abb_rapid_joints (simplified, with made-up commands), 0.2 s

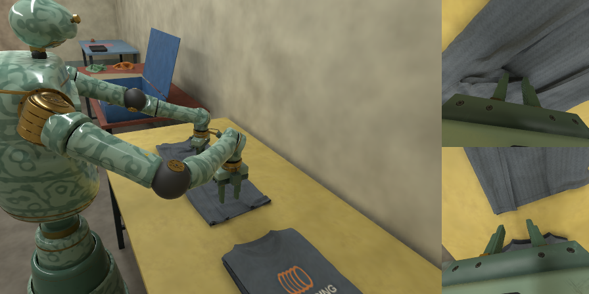R joints 67 40 -69 81 103 -107 -19, 532 -275 114, 1 -1 -100, 100 0 1, 45. L joints 70 -3 -53 16 74 -90 -5, 610 142 33, 0 0 -100, -74 -67 0, 28. Torso joints 372. Base. Camera 108 -994 726, 42 79 -45, 89 -45 4
T_ROB_R: MoveAbsJ [67.1,40.4,-68.8,80.9,102.5,-107.3,-19.0], v10, fine, tool0;
T_ROB_R: g_MoveTo 45.4;
T_ROB_L: MoveAbsJ [69.8,-3.1,-53.5,16.5,74.0,-89.5,-5.0], v10, fine, tool0;
T_ROB_L: g_MoveTo 27.9;
Set_torso [372.1];
Set_base [0.0,0.0,0.0];

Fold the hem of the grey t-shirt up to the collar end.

T_ROB_L: MoveAbsJ [68.5,-1.0,-53.8,24.6,73.5,-93.1,1.4], v200, fine, tool0;
